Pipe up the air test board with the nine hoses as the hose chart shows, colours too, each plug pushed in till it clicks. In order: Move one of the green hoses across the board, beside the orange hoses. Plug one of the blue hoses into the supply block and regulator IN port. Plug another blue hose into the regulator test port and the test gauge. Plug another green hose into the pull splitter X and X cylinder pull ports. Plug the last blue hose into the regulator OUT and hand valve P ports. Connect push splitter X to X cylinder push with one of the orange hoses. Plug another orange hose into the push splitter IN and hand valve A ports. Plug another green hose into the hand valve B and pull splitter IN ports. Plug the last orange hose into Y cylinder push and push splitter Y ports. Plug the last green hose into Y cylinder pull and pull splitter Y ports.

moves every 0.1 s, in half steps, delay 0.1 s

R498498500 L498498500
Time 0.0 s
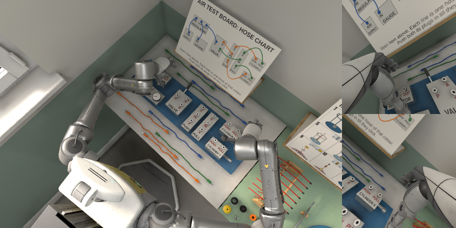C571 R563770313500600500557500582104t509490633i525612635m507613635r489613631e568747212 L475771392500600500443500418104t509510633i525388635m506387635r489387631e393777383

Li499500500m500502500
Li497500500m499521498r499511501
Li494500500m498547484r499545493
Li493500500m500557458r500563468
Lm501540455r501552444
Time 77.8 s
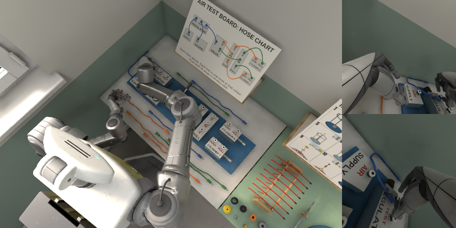C571 R450807423538588528440500580011t517532622i518572624m506547580r489543571e499728327 L415798381547548574584500446011t517469622i518429624m507453580r489456571e338785291

hold
hold
hold
R500510498
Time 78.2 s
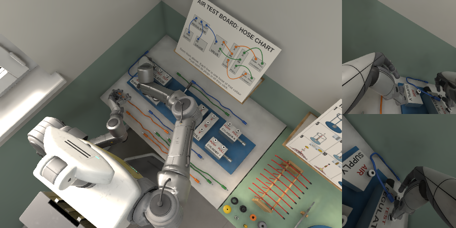C571 R450807423538588528440500580011t517532622i518572624m506547580r489543571e500727327 L416798381547548574584500446011t517469622i518429624m507453580r489456571e338785291

R498520500500498500500
R498526498
R498526498
R498522498
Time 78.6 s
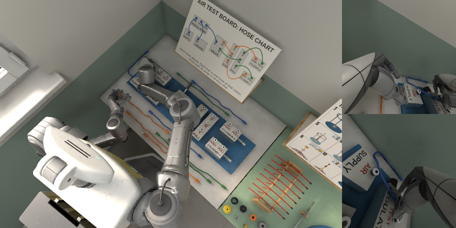C571 R450812423538588528440500580011t517532622i518572624m506547580r489543571e498730326 L416798381547548574584500446011t517469622i518429624m507453580r489456571e338785291

R500514498
hold
R501502496i500499500
hold
Ri500498500
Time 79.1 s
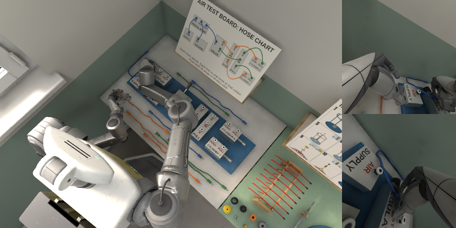C571 R450814423537588528440500580011t517532622i518572623m506547580r489543571e496733325 L416798381547548574584500446011t517469622i518429624m507453580r489456571e338785291

R501502496t500501500i500499500
Rt501504500i501496500
hold
Rt501504500
R501504496t500504500i500496500
Rt501504500
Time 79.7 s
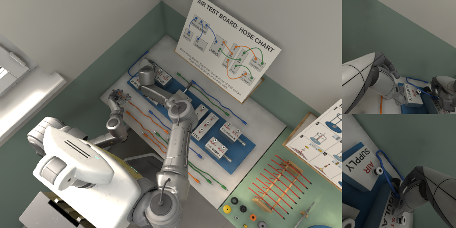C571 R450814423537588529440500580007t517535622i518570623m506547580r489543571e496733325 L416798381547548574584500446011t517469622i518429624m507453580r489456571e338785291

Rt501504500
Rt501504500i501496500
Rt500499500
Rt500499500i501495500
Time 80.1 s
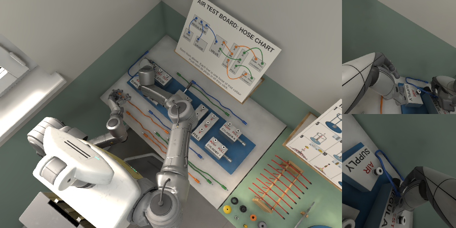C571 R450814423537588529440500580002t518540622i518569623m506547580r489543571e496733325 L416798381547548574584500446011t517469622i518429624m507453580r489456571e338785291

hold
Ri500495500
hold
Ri501495500
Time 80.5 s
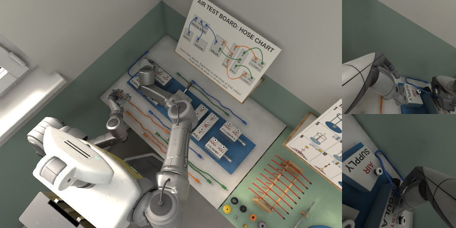C571 R450814423537588529440500580002t518539622i518567624m506547580r489543571e496733325 L416798381547548574584500446011t517469622i518429624m507453580r489456571e338785291

hold
Ri501495500
Rt500503499i500497499
Rt501508498i501493497m500500497r500500498
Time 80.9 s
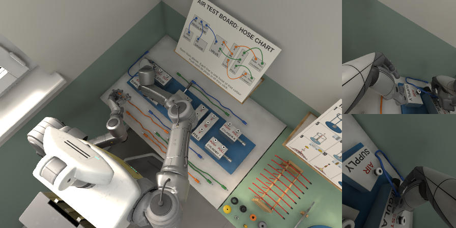C571 R450814423537588529440500580002t518538622i518566624m506547580r489543571e496733325 L416798381547548574584500446011t517469622i518429624m507453580r489456571e338785291

Rt501513495i502488494r500500497
Rt501514495i502488495m500500496r500500497
R501502496500500500500t501513495i502488495m500500497r500500497
Rt501513495m500500497r500500497
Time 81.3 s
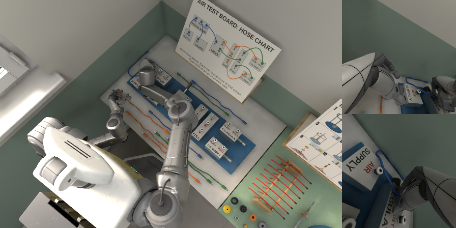C571 R450814423537588528440500580000t518540622i519564622m507547577r489543568e496733325 L416798381547548574584500446011t517469622i518429624m507453580r489456571e338785291

R500504498t501513495m500500497r500500497
Rt501513495i502490496m500500497r500501497
Rt501513495m500500497r500501497
Rt501513495m500500497r500501497
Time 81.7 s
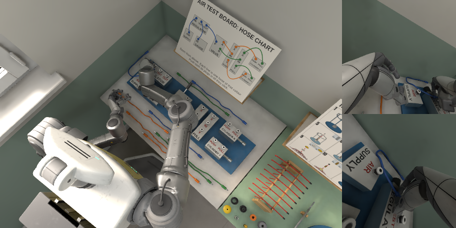C571 R450814423537588528440500580000t518539622i519563622m507547573r489544564e496733325 L416798381547548574584500446011t517469622i518429624m507453580r489456571e338785291

Rt501513495m500500497
Rt501513495m500501497r500501498
Rt501514495
hold
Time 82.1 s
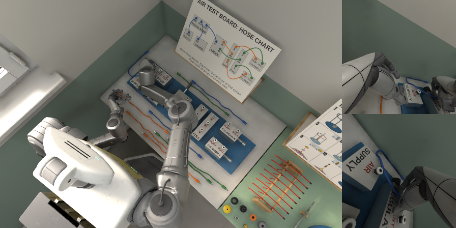C571 R450814423537588528440500580000t518539622i519563622m507547569r489545561e496733325 L416798381547548574584500446011t517469622i518429624m507453580r489456571e338785291

R499500496t501514495m500501499r499501500
R497496495
R491496492
R484496487
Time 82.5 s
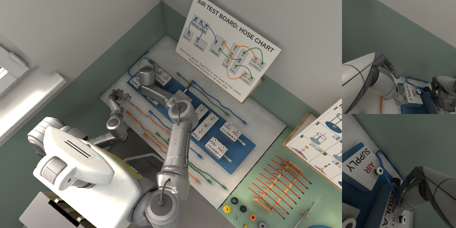C571 R450814423538588528440500580000t518539622i519563622m507549567r489546561e496733325 L416798381547548574584500446011t517469622i518429624m507453580r489456571e338785291

R475496483t502514493
R471496480t502515493i501490496
R471498480t502511495i501494498
R475498483t501507497i500497500r500501499
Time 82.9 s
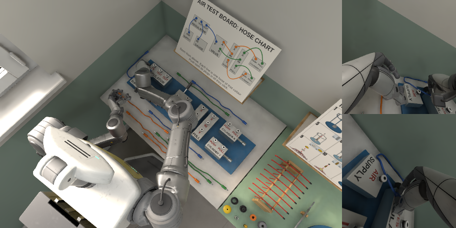C571 R445814420537588528440500580000t518540622i519563623m507549567r488546561e496734325 L415798381547548574584500446011t517469622i518429624m507453580r489456571e338785291

R482498486
R488498489
Ri501495498e495494503
R499498496
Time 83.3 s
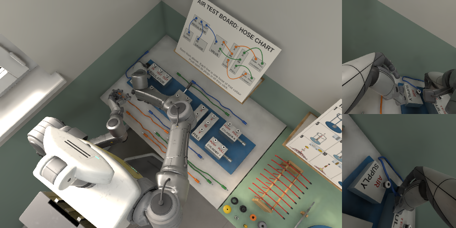C571 R441814418537588528440500580000t518541622i518564624m507549567r488547560e495734325 L416798381547548574584500446011t517469622i518429624m507453580r489456571e338785291

Rt501507497i501494497
Rt501507498
Rt501505498i501496498
R502498498t500502500i500499500
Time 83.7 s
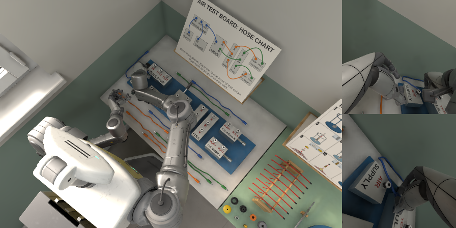C571 R441814418537588528440500580000t518541622i519564624m507549567r488547560e494733325 L416798381547548574584500446011t517469622i518429624m507453580r489456571e338785291

R502498500500498500500t500499500i500500501
Ri500501500
R502498498500500500500t500498499
R503502496i500501499
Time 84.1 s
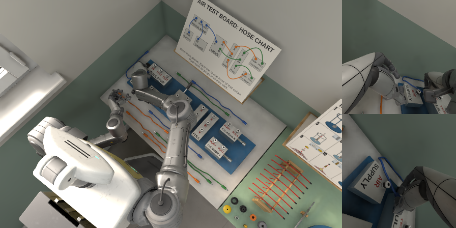C571 R441814418537588529439500579002t518540622i518566625m507549567r488547560e494733325 L416798381547548574584500446011t517469622i518429624m507453580r489456571e338785291

R501506496t500497500i500503500
Rt499497501i499504500
hold
Rt500497500i500500499m500499505r500498504
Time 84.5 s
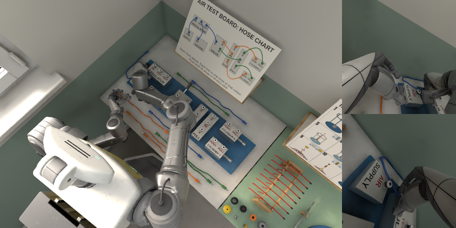C571 R442815418537588528440500580006t517536622i518569624m507549567r488547560e494734325 L416798381547548574584500446011t517469622i518429624m507453580r489456571e338785291

Ri500498500m500499506r501497507
Rm500500506r501498508
Rt500499500i500499500m500500506r500499507
Rm500499505r500499504
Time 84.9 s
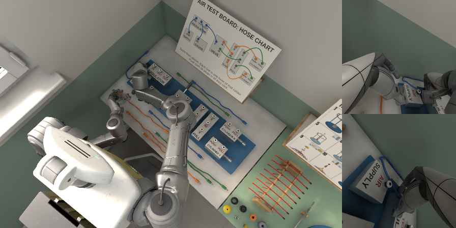C571 R442815418537588528440500580008t517534622i518568624m507548574r489544567e494734325 L416798381547548574584500446011t517469622i518429624m507453580r489456571e338785291

Rm500499504r500499503
Rm500500502
Rm500500502
Rt500502500i500497500m500500502
